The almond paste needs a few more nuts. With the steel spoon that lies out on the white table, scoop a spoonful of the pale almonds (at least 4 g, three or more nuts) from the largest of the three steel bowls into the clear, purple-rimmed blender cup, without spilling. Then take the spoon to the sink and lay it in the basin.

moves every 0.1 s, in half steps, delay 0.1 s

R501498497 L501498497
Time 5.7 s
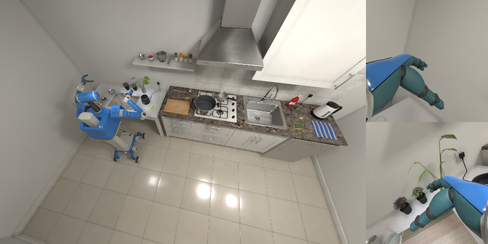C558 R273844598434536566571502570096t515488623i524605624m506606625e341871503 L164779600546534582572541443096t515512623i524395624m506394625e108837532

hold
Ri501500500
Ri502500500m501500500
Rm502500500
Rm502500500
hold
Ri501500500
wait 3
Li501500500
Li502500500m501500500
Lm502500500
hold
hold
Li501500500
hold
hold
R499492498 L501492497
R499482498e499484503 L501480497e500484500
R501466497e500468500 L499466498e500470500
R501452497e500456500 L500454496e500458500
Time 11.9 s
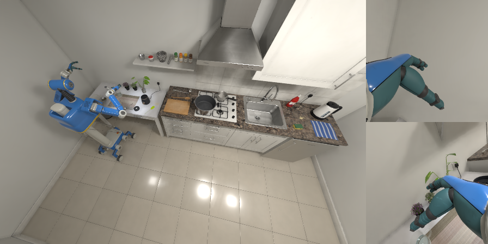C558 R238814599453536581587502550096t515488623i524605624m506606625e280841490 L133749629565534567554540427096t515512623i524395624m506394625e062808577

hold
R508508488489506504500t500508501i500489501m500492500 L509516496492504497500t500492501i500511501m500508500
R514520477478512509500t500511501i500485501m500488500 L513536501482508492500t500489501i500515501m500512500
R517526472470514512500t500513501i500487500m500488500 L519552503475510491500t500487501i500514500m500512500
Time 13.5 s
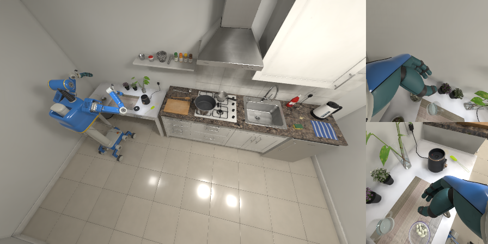C558 R251836580461574555587548497024t515526625i524565626m506566626e286832495 L150792630589544514530469410030t515476624i524432625m506431625e072830574

R522528474468516513500t500503499i500498499m500498499e520464501 L525566503470512489500t500501500i500498500m500499500
R520528475468516513500t500507498i499497499m500496499e519464499 L525566503470514489500m500499500
R519530473468514513500t499496501i500504501m500503501e516466498 L523566504470514489500i500498501
R521532472468514513500e514468497 L522566502470514489500
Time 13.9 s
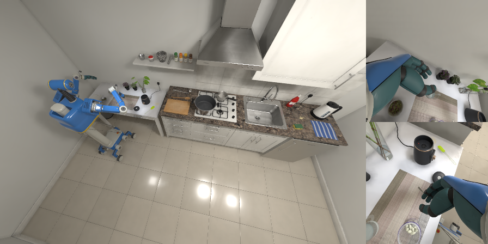C558 R256843575459581542581553476013t515534623i523561624m506562624e290824494 L155806630593538497518448417030t515476624i524431625m506431625e076837571

R521534472468516513500t500495502e512470497 L524566501470512489500
R520540475468516513500e513466499 L525566503468512489500
R520548475468514513500e514466497 L525568503468514489500
R519560477472512511500e512468497 L523568504470514489500
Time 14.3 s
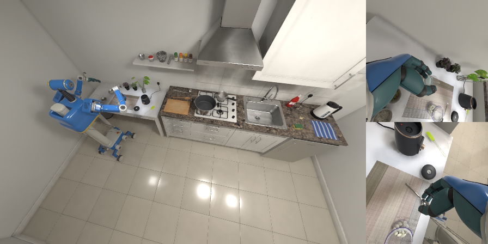C558 R259850570456585530574553458021t515529624i523565625m506565625e293818493 L159818631594529482507431428031t515476624i524430626m506430625e081843568

R514568481478512509500e510472498 L525568503470512489500
R508578488487508505500e504488499 L523564504470512490500
R504584494 L524564501470512490500
R500574496 L520554501475512491500
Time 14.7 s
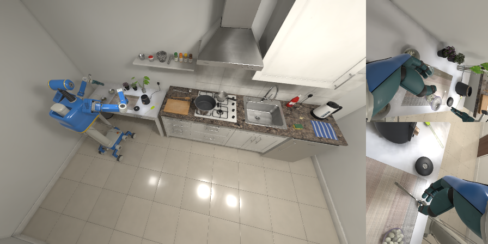C558 R262867566452586520566550444021t515528625i523565625m506565625e295812492 L165834631593514467494415447031t515476624i524430626m506430625e087847567

R499550496 L515542500482508492500
R499524498 L508522499490504496500
R497506499 L501508497
hold
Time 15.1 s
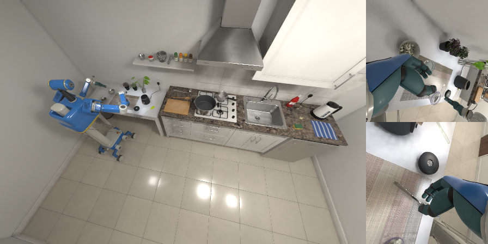C558 R263876566452586520566550444021t515529625i523565625m506565625e293817492 L168841631592505461487410458031t515476624i524430626m506430625e091849567

hold
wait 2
R499496498 L497494499
R499494498
L497494497
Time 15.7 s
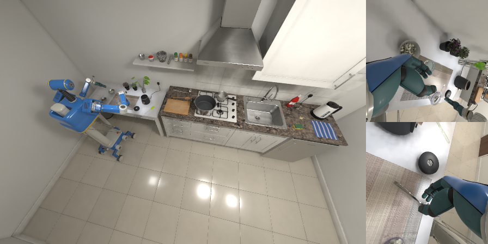C558 R262876566452586520566550444021t515529625i523565625m506565625e293817492 L168841631592506461488410458031t515476624i524430626m506430625e091849567

hold
hold
hold
R497514499t500504499m500499500
R496534500t500509498i500498499m500497499
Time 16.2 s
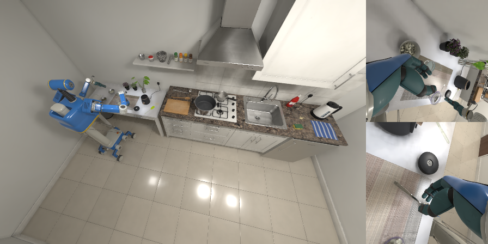C558 R262876566452586520566550444021t515529625i523565625m506565625e293817492 L168841631592506461488410458031t515476624i524430626m506430625e091849567

R493548499500502500500t500505499i500499500m500499500
R493550499t501511497i500495499m500495498
R493542499t500499500i500501500m500499500
R496530500t501509497i499496499m500495498
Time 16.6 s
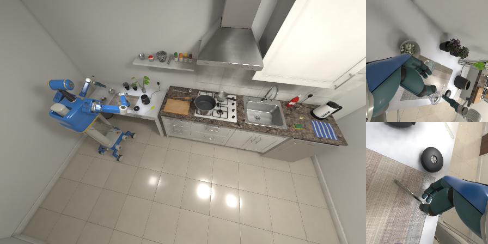C558 R261885566452586520566550443012t515536623i523563625m506563624e292821492 L168841631592506461488410458031t515476624i524430626m506430625e091849567

R497522499t500497501i500501501m500501501
R497518499t500505499i500497500m500498500
R497516499t499494502i501503501m500502501
R497516499t500503499i500498499m500497499
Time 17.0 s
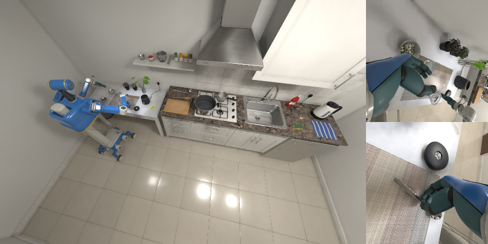C558 R261891566452586520566550443007t516539622i523562625m506560624e290824492 L168841631592506461488410458031t515476624i524430626m506430625e091849567

Rt499492502i500501501m500502501
R497506499i501503502
Rt500493502i501505503
R497504499498500501500t500497501i502506503m501504502
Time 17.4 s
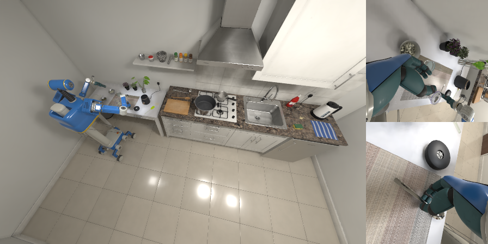C558 R261892566453586520566550443009t515534624i523557624m506559624e290825492 L168841631592506461488410457031t515476624i524430626m506430625e091849567

Ri502507502
Ri502509502m501504502
Rt500501500
Ri502510503m500504502
R498502501i502510503
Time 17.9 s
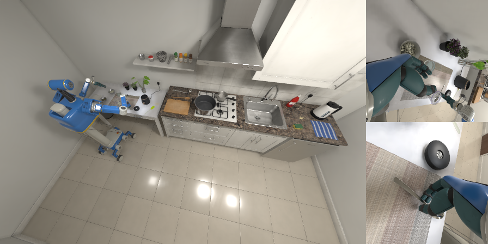C558 R261892566453586520566549443013t515531625i523558624m507560625e290825493 L167841631592506461488410457031t515476624i524430626m506430625e091849567

R498500501t500506500i501502502m500497501
R499500498i500498501m500495500
Rt500506500i500496500m500493499
Rt500505500i500495500m500493499
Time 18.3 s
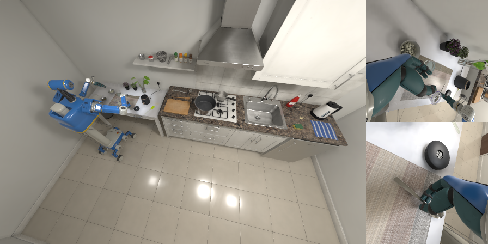C558 R261892566453586520566549443007t515536625i524557625m507559626e290824493 L168841631592506461488410457031t515476624i524430626m506430625e091849567

Rt500501500i500495500m500494500
R497498499i500501500m500494500
Rt500506498i500498499m499497499
Rt501511497i499496499m499497498
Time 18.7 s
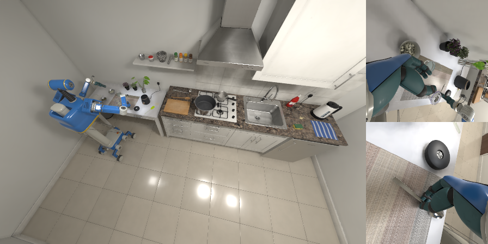C558 R261892566452586520566549443001t515537625i524553626m507552626e290825493 L168841631592506461488410457031t515476624i524430626m506430625e091849567

hold
Ri499496499m500497498
R499496498
R499484498
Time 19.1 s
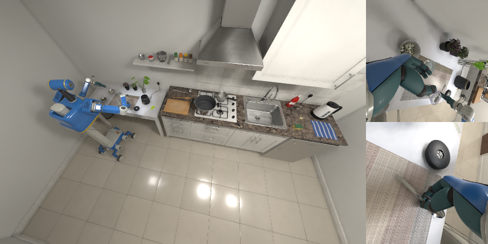C558 R261892566452586520566550443000t515540624i524553626m506552626e290825493 L168841631592506461488410458031t515476624i524430626m506430625e091849567

R499472498
R500462500
R497454499
R497432499t500503499i500499499m500499499
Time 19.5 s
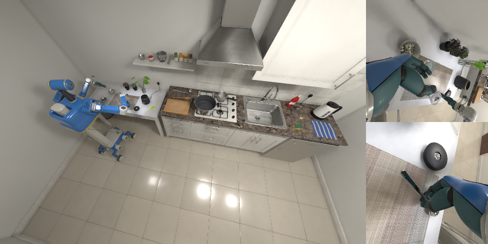C558 R261888566452586520566549443000t515543624i524552625m506551625e291823492 L168841631592506461488410458031t515476624i524430626m506430625e091849567

R499412498t500502499e515460505
R498396501e516452509
R491394504503500501500
R468408517510496504500t500503500e508462520
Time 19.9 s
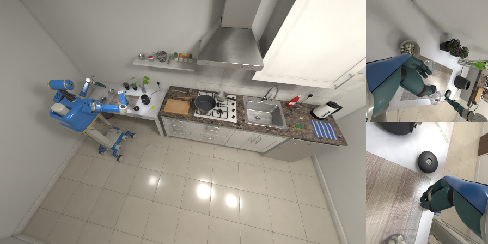C558 R261872566453586520566550443000t515542624i524552625m507552625e294815493 L168841631592506461488410458031t515476624i524430626m506430625e091849567

R443426534516492509500t500504499i499498500m500498499e504468531
R422452547524488512500t500505499e494492539
R413474552527488513500i499497499m499497499
R410486554527486513500t500505498
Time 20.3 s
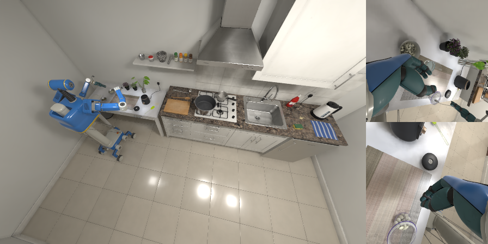C558 R251856573448581527566558452000t515543624i524552625m507552625e294810498 L168841631592506461488410457031t515476624i524430626m506430625e091849567

R410484556529488514500t500502499i500498499m500498499
R408486554529488514500m500499500e470544542
R408486554529488514500e465546542
R408488556529486514500
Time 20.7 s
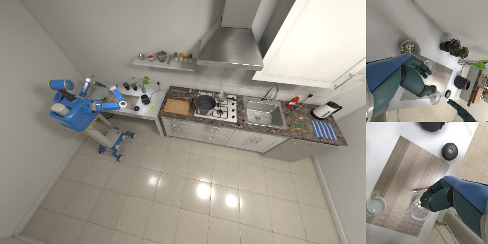C558 R232853585438569536563572471000t515542624i524552625m506551625e290817507 L168841631592506461488410458031t515476624i524430626m506430625e091849567

R410488556529486512500
R410488556529488512500
R408486556529488514500
R410488556529488514500
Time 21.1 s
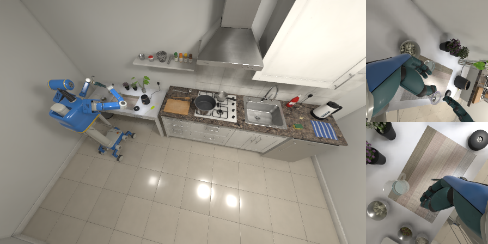C558 R213851597428555542558581492000t515542624i524552625m506551625e282825516 L168841631592506461488410458031t515476624i524430626m506430625e091849567

R410488556529488514500
R413488552529488512500
R417488551529488512500e456522535
R436490539521492509500
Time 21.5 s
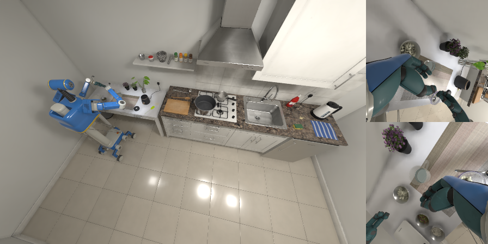C558 R194848609420539545550586514000t515542624i524552625m506551625e272831524 L168841631592506461488410458031t515476624i524430626m506430625e091849567

R455492527516494507500
R477496513
hold
hold
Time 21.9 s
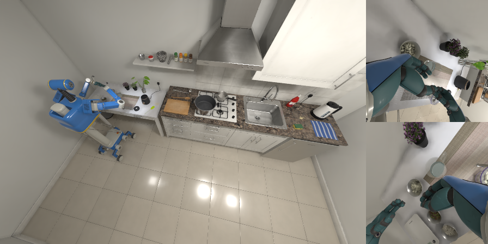C558 R183847616416530545545585526000t515542624i524552625m506551625e266834529 L167841631592506461488410458031t515476624i524430626m506430625e091849567

R503496497
hold
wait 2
R503496497
hold
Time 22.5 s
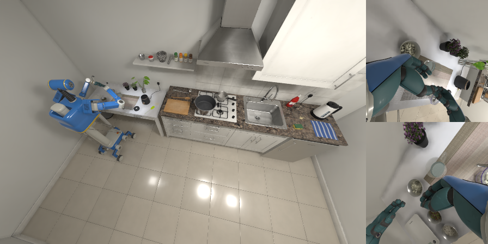C558 R184847616416530545545585526000t515542624i524552625m506551625e266834529 L167841631592506461488410458031t515476624i524430626m506430625e091849567

hold
hold
R518494486496496495500t500501499i499500500m500500499
R539492474491490489500t500495500i500505500m500505500
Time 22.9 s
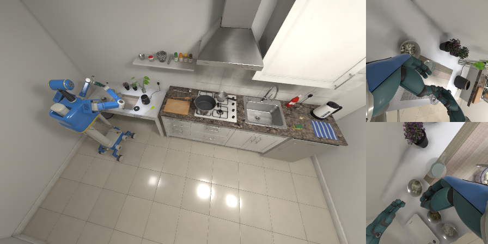C558 R184847615416531545545585526000t515542624i524552625m506551625e267833529 L168841631592506461488410458031t515476624i524430626m506430625e091849567

R560486461485486480500t500489501i501511501m500511500
R569484453482482477500t500487501i501512501m500512501
R575484450480482476500i500509500m500509500
R575484450479480474500
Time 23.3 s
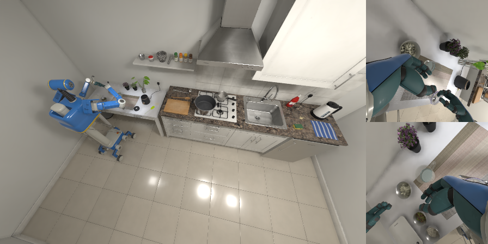C558 R196845607417546532554581522016t515532625i524562626m506562625e274827526 L168841631592506461488410458031t515476624i524430626m506430625e091849567

R577486450479480474500e540442486
R575488450481480473500
R575494450481480473500
R572498449479480474500
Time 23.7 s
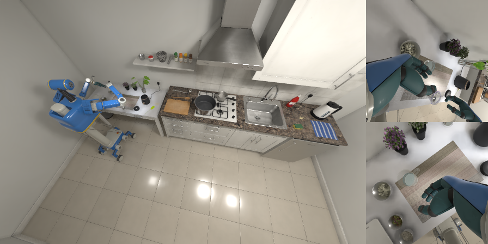C558 R212844597424564514565573519021t515529625i524565625m506565625e282816523 L168841631592506461488410458031t515476624i524430626m506430625e091849567

R575504450479480474500
R573506451479482474500
R573508451481482473500
R572512449481480473500e519460482
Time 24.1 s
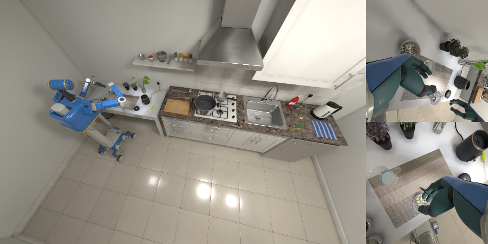C558 R227845586437577494575563518021t515529625i524565625m506565625e287809518 L168841631592506461488410458031t515476624i524430626m506430625e091849567

R570524450479480474500e519454482
R564536455481482475500e513470484
R542562466486488482500
R523586476491492489500
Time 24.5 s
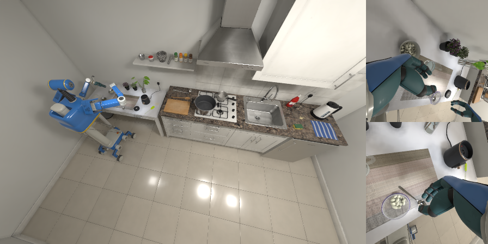C558 R242852576453585476583552521021t515529625i524565625m506565625e291801514 L168841631592506461488410458031t515476624i524430626m506430625e091849567

R504598488
R495592493
R491574495
R494550496
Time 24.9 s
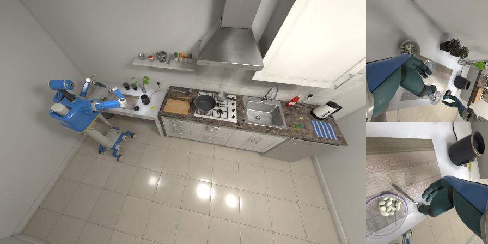C558 R243871573456585472584550521021t515529625i524565625m506565625e290809512 L168841631592506461488410458031t515476624i524430626m506430625e091849567

R497524497
R497508499
hold
hold
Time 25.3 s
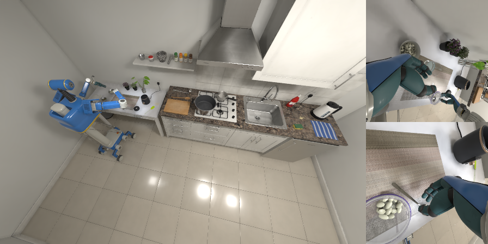C558 R242877573456585472584550521021t515529625i524565625m506565625e289812512 L168841631592506461488410457031t515476624i524430626m506430625e091849567

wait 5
R495512498t500504499m500499500
R490530496t500507499i500498500m500498500
R486544493t500502500i500501500m500499500
R489544494t500504499i500498499m500498499
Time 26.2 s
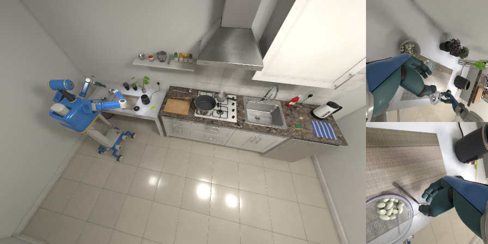C558 R241880573456585472584550521018t515532624i524564625m506564625e289814512 L168841631592506461488410458031t515476624i524430626m506430625e091849567

R491538495502502499500t500499500i500499500m500499500
R494530496t500504499i500498500m500498500
R494522496i500498500m500498500
R497516497500500500500t500498501i500499501m500500501e496504506
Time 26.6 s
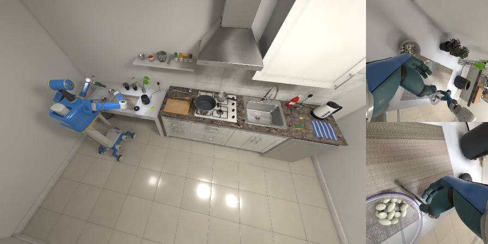C558 R240888572456586473584550521014t515534624i524563625m506562625e287819512 L168841631592506461488410458031t515476624i524430626m506430625e091849567

R499514496t500496501
R499514498
hold
hold
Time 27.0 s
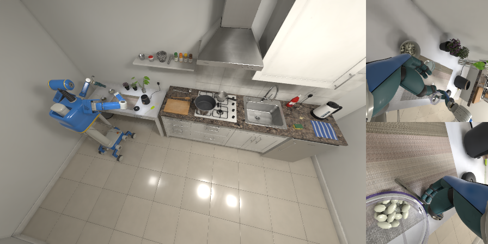C558 R239891572456586473584550521014t515532624i523560625m506562626e286819513 L168841631592506461488410458031t515476624i524430626m506430625e091849567

Ri501504500
hold
Ri501504501
R499500496
R499498496t500505500i501500502m500495500
Ri500498501
Ri500497500m500494499
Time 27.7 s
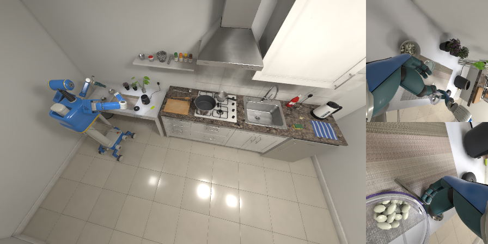C558 R239891572456586473584549521013t515532624i524560625m506561626e286820513 L168841631592506461488410457031t515476624i524430626m506430625e091849567

Rt500504500i500495500m500494500
Rt500504500i500495500
Rt500499500i500495500m500495500
Rt500503499i500498499m500498499
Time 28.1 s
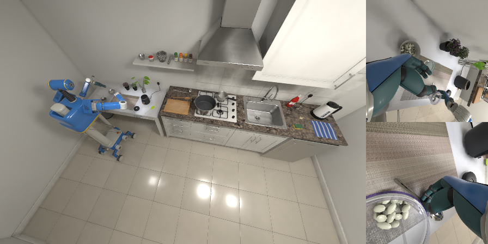C558 R239892572456586473584550521004t515536625i524556626m506555626e286820513 L168841631592506461488410458031t515476624i524430626m506430625e091849567

Rt500508498i499497499m500496498
Rt501510498i499497499
hold
R499496498
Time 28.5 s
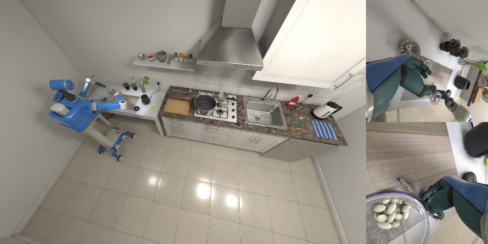C558 R239892572456586473584550521000t515538624i524553625m506552625e286820513 L168841631592506461488410458031t515476624i524430626m506430625e091849567

R500488500
R500478500
R502470499
R504470499
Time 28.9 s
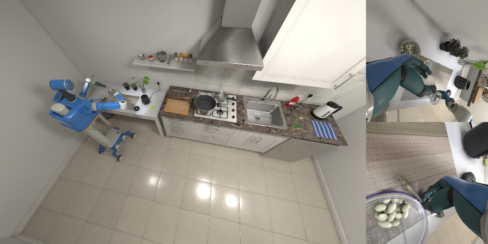C558 R239890572456586473584550521000t515539625i524553626m507552625e287819513 L168841631592506461488410458031t515476624i524430626m506430625e091849567

R506472500
R506476500
R504484500
hold
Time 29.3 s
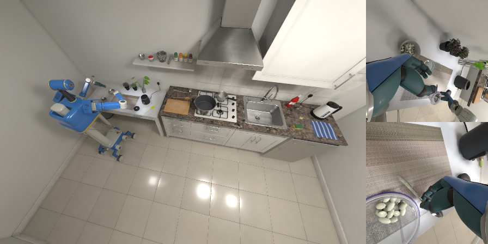C558 R240885572456586473584550521000t515539625i524553626m507553626e288816512 L168841631592506461488410458031t515476624i524430626m506430625e091849567

hold
hold
R502478499
R504456499
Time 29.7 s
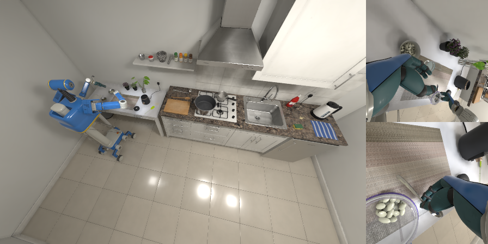C558 R240884573456586473584550521000t515539625i524553625m507553626e288816512 L168841631592506461488410458031t515476624i524430626m506430625e091849567

R506432500
R507418501
R508402503
R504394505e511448506
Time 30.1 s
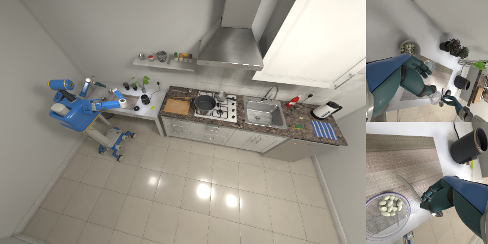C558 R242870573456586473584550521000t515539625i524553626m507553626e290811512 L168841631592506461488410458031t515476624i524430626m506430625e091849567

R488402513505504507500
R470418527510510515500
R448448538515514522500
R437474542519516525500
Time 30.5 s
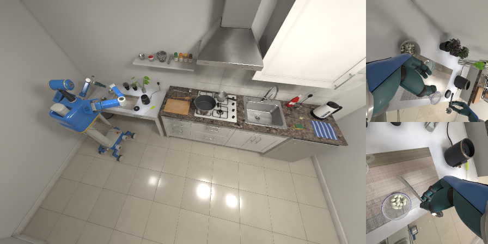C558 R239853576451585478583553520000t515539625i524553625m507553626e291803514 L168841631592506461488410457031t515476624i524430626m506430625e091849567

R430490545520516529500
R430494545522516528500
R428494546522518528500
R429494544522518528500
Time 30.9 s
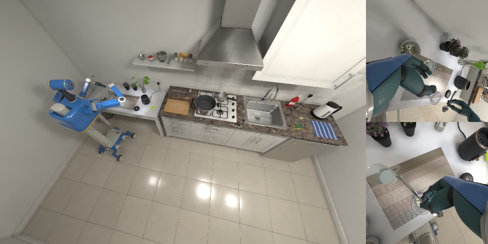C558 R223850588433574498573566520000t515539625i524553625m507553626e288808517 L168841631592506461488410458031t515476624i524430626m506430625e091849567

R427494544522518528500
R429494544521516526500t500506498m499496498
R429496544519516527500e476536516
R428496546522518528500
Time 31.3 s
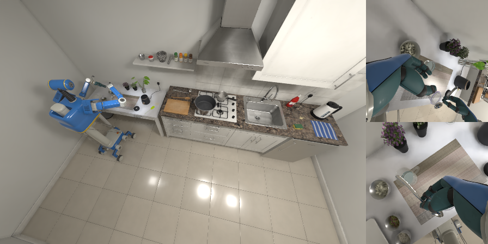C558 R208848598421559517562576522000t515539625i524553626m506553626e284816521 L168841631592506461488410458031t515476624i524430626m506430625e091849567

R427496544522518528500
R427496544522518528500
R431494543519516527500
R434496540519514525500
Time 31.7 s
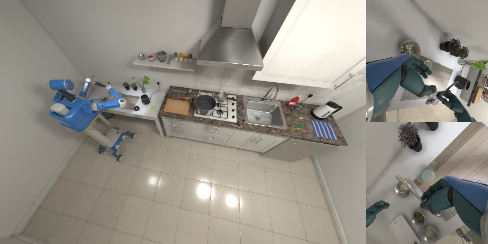C558 R193847609415539534549583527000t515539624i524553625m506553626e277824524 L168841631592506461488410458031t515476624i524430626m506430625e091849567

R450496531516512517500
R463498519512510513500
R482498509
R494498500501502504500
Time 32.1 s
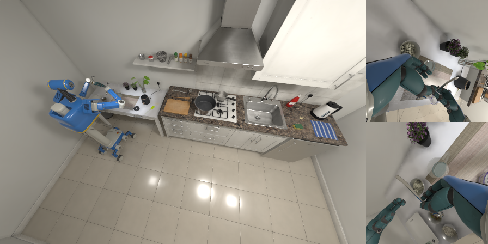C558 R184846615414526543542585531000t515539624i524553625m506553625e269832527 L168841631592506461488410458031t515476624i524430626m506430625e091849567

hold
hold
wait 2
R503498497
hold
